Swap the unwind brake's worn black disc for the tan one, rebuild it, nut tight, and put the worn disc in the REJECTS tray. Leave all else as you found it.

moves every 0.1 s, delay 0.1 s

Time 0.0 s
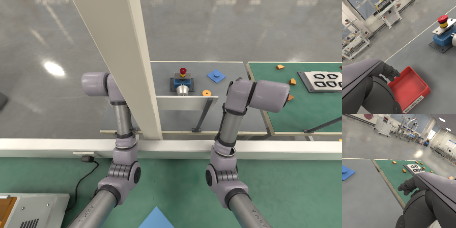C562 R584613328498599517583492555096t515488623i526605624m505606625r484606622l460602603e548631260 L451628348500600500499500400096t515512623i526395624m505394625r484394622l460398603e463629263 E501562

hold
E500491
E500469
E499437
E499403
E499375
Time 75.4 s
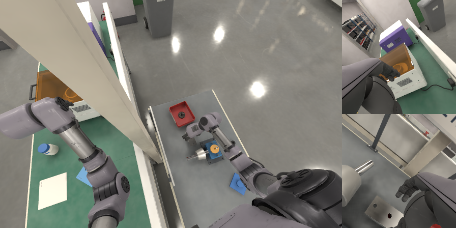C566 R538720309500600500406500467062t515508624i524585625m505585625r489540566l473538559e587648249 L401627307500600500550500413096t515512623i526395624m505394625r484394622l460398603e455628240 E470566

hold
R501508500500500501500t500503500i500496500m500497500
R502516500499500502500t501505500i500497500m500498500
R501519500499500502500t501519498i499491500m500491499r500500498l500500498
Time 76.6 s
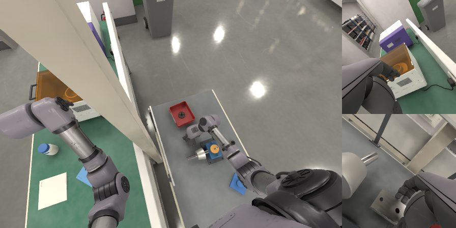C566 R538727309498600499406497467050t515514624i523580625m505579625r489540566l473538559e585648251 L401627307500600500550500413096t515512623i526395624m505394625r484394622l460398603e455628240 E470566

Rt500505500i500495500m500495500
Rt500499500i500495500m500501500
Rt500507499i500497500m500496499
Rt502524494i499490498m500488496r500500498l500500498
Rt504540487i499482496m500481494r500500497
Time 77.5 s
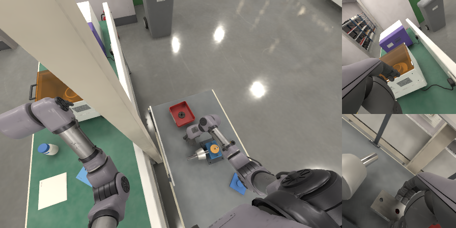C566 R538726309498600499406497467040t515520624i523575625m505575625r489540563l473538556e586648250 L401627307500600500550500413096t515512623i526395624m505394625r484394622l460398603e455628240 E470566

R502453500t503532490i499483496m500483495r500500497l500500498
R505448498t503526493i499487497m500487496l500501498
R510451495t502521495i499490498m500489497r500501497l500501498
R521461488t502517497i499492499m500491498l500501498
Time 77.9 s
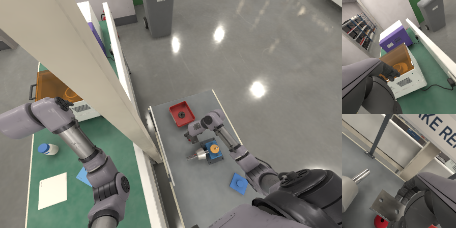C566 R539708309498600500406498467040t514519624i523574625m505575625r489540559l473538554e595646248 L401627307500600500550500413096t515512623i526395624m505394625r484394622l460398603e455628240 E470566

R532473481t502515497i499493499m500492498r500501498l500501498
R540485477r500501499
R543492476t502519496i499491498m500490497r500501499l500501499
R544495475t502525494i499487497m500487496r500502499l500501499
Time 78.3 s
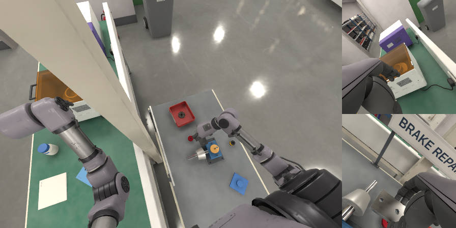C566 R551695301498600499406498467041t515519624i523575626m505575626r488541557l472539552e618634247 L401627307500600500550500413096t515512623i526395624m505394625r484394622l460398603e455628240 E470566

R543496475t503530492i499485497m500485495
R536499479t503531491i499485497m500485495
R529503484
R516509492
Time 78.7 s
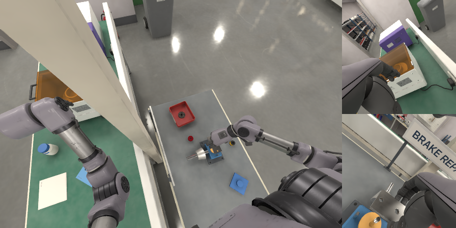C566 R568694291498600499406498467040t515519624i523575625m505574625r488543556l472540551e641607252 L401627307500600500550500413096t515512623i526395624m505394625r484394622l460398603e455628240 E470566

R506512496t503529492
R499508499
Rt502527493i499487497m500487496
Rt502525493
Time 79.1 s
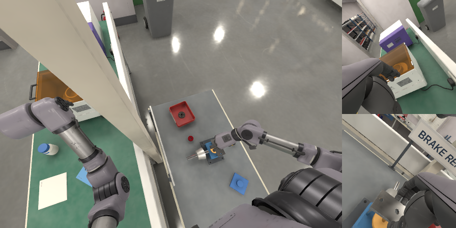C566 R572698289497600499406497467040t515519624i523575625m505574625r488543556l472540551e642606251 L401627307500600500550500413096t515512623i526395624m505394625r484394622l460398603e455628240 E470566

Rt502524494i499488497m500488496
R500500500t502523495i499489498
R500502500500498500500
R500503500500497500500t502524494
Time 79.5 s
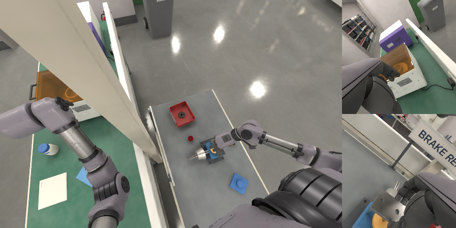C566 R572698289498600499406497467041t515519624i523574625m505574625r488543556l472540551e641606250 L401627307500600500550500413096t515512623i526395624m505394625r484394622l460398603e455628240 E470566

R500503500
R501503500
R501503500t503527493i499487497m500487496
R500503500t503528493
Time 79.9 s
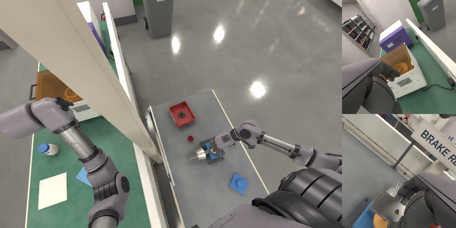C566 R572700289498600499407497464041t515519624i523574625m505574625r488543556l472540551e640609249 L401627307500600500550500413096t515512623i526395624m505394625r484394622l460398603e455628240 E470566

hold
hold
R500499501t503527493
hold
R500501500
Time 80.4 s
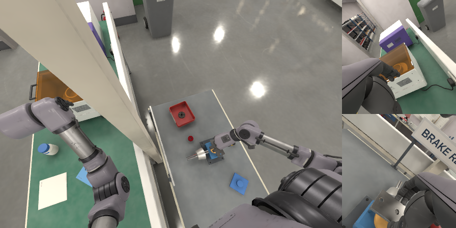C566 R572701289498600499407497464040t515519624i523574625m505574625r488543556l472540551e639611248 L401627307500600500550500413096t515512623i526395624m505394625r484394622l460398603e455628240 E470566

R500509500
R500517500
R500518500
R501514500
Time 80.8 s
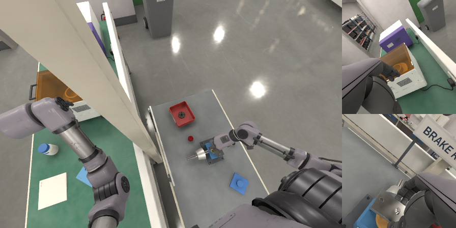C566 R572705289497600499407497465040t515519624i523574625m505574625r488543556l472540551e636616245 L401627307500600500550500413096t515512623i526395624m505394625r484394622l460398603e455628240 E470566

R500509501
R500508500
R500507500
R500506500
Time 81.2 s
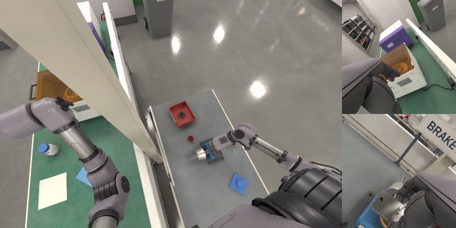C566 R572710289497600499407497465040t515519624i523574625m505574625r488543556l472540551e632621242 L401627307500600500550500413096t515512623i526395624m505394625r484394622l460398603e455628240 E470566

R500503501
R500501500
Rt502528492
hold
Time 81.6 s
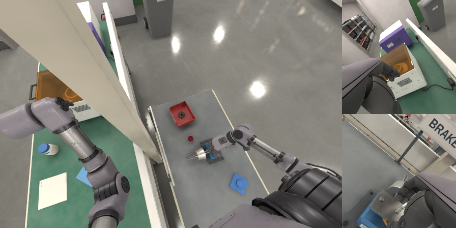C566 R572712289498600499407497465040t515519624i523575625m505574625r488543556l472540551e630623241 L401627307500600500550500413096t515512623i526395624m505394625r484394622l460398603e455628240 E470566

R500500500t501521495i499490498m500490497
Rt500507499i500496499m500496499
Rt500499500i500501500m500501500
hold
R501499500t500499500i500501500m500501500
Rm500501500
R500497500t500497500i500503500m500503500
R500487500t500494500i501507500m500506500r500499503l500499502
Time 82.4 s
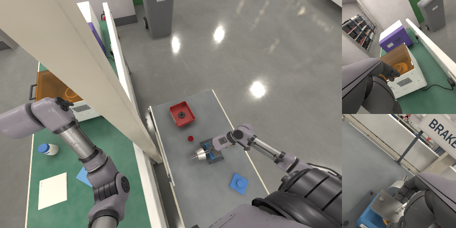C566 R572712289498600499407497465045t515517624i523577625m505577626r488543556l472540551e631623241 L401627307500600500550500413096t515512623i526395624m505394625r484394622l460398603e455628240 E470566

R501475501t500495500i501506500m500505500r500497506l500499504
R501467501501502499500t500497500i500503500r500497506l500499505
R501466500502505498500i500499500r500498506l500499505
R501473499503510497500r500500505l500499504
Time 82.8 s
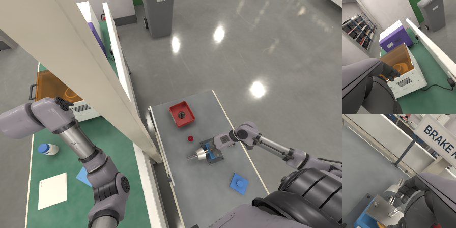C566 R573702289498600500406498466056t515511624i524583625m505582625r489540561l473539554e638613246 L401627307500600500550500413096t515512623i526395624m505394625r484394622l460398603e455628240 E470566

R503480500505515496500t500501500l500499503
R507490502506517496500r500500502l500499502
R512497504506517497500
R516501505506517496500
